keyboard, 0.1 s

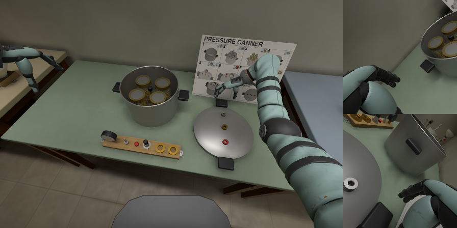R 268 498 459, 0 100 0, -99 -1 16, 78, tips 13 -6 104, 18 84 106, 3 85 105. L -362 265 314, 1 100 0, -17 0 -99, 81, tips 12 10 103, 18 -89 104, 3 -89 106. Base. Head 0 45. Camera 577, 0 82 57, 100 0 0

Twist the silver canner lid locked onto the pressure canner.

R> f7 k1 l1 x1
